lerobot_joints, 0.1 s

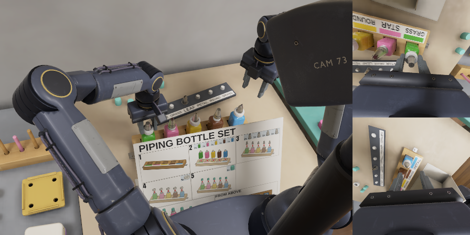R joints -31 30 -39 98 -2 57 57, 467 -228 232, 0 0 -100, -86 -51 0, 47. L joints 14 54 39 97 -61 62 -116, 480 106 117, -1 0 -100, -14 99 0, 34. Torso joints 571. Base. Camera -133 235 951, 59 -21 -78, -28 -96 5
{"right_j1.pos": -31.3, "right_j2.pos": 29.8, "right_j3.pos": -38.5, "right_j4.pos": 98.0, "right_j5.pos": -2.1, "right_j6.pos": 56.6, "right_j7.pos": 57.2, "right_grip.pos": 43, "left_j1.pos": 14.3, "left_j2.pos": 53.6, "left_j3.pos": 39.5, "left_j4.pos": 97.3, "left_j5.pos": -60.5, "left_j6.pos": 62.2, "left_j7.pos": -116.4, "left_grip.pos": 31, "t1.pos": 571.3, "forward.pos": 0.0, "left.pos": 0.0, "turn_left.pos": 0.0}

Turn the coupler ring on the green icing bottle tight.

{"right_j1.pos": -31.3, "right_j2.pos": 29.8, "right_j3.pos": -38.5, "right_j4.pos": 98.0, "right_j5.pos": -2.1, "right_j6.pos": 56.6, "right_j7.pos": 57.2, "right_grip.pos": 43, "left_j1.pos": 14.3, "left_j2.pos": 53.7, "left_j3.pos": 39.4, "left_j4.pos": 97.4, "left_j5.pos": -60.7, "left_j6.pos": 62.2, "left_j7.pos": -117.1, "left_grip.pos": 45, "t1.pos": 571.3, "forward.pos": 0.0, "left.pos": 0.0, "turn_left.pos": 0.0}
